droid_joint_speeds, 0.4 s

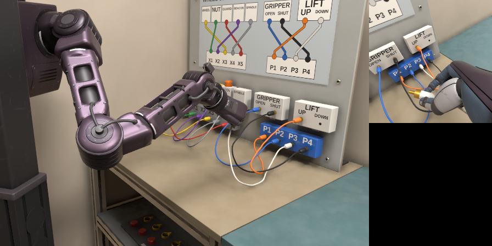R joints -44 24 71 124 53 -61 77, 232 -534 171, 78 16 -60, 6 -98 -18, 4, tips 13 26 104, 13 47 105, 6 38 53, -8 36 47, -19 35 43. Torso joints 736. Base. Camera -652 -627 408, 93 25 -28, 26 -97 1

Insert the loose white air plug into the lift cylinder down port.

[0.32, 0.64, -0.22, -0.73, -0.69, -0.36, 0.79, 1.00, 0.000, 0.000, 0.000, 0.000, 0.000, 0.000, 0.000, 0.000, 0.000, 0.000, 0.000, 0.000, 0.000, 0.000, 0.000, 0.002, 0.000, 0.000, 0.000]
